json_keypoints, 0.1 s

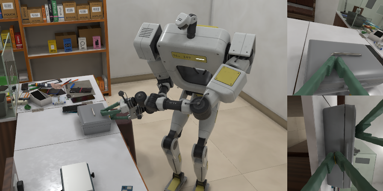R 402 -401 33, 71 -70 -10, 17 4 98, 1. L 487 -406 101, 44 -83 -35, -86 -50 9, 0. Camera 1816 556 988, -80 -41 -43, -46 89 -1
{"right": {"points": [316.4, -317.9, 45.0, 399.9, -401.9, 22.8, 403.5, -401.1, 43.7]}, "left": {"points": [434.2, -306.6, 142.9, 478.5, -410.7, 101.6, 495.7, -400.7, 99.7]}}

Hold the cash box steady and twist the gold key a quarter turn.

{"right": {"points": [315.7, -318.9, 44.0, 397.6, -404.6, 22.9, 406.0, -398.5, 40.0]}, "left": {"points": [435.0, -306.8, 135.5, 478.7, -410.6, 92.7, 496.3, -400.3, 90.8]}}
